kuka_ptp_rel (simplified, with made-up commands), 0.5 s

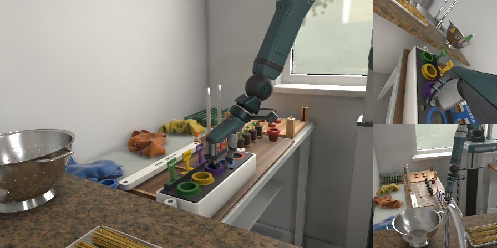R joints 42 66 90 -14 -3, 532 -402 96, -1 -4 -100, 78 -63 2, 6, tips 16 35 124, 21 56 125, 4 56 125. Torso joints 824. Base. Camera 1226 -27 427, -79 -56 -26, -57 82 -4

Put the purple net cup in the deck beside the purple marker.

GRIP(21.7)
SET_thumb({thumb_x -1.1, thumb_y -13.7, thumb_z 1.4})
SET_index({index_x 0.7, index_y 13.5, index_z 1.2})
SET_middle({middle_x 0.0, middle_y 12.5, middle_z 1.3})
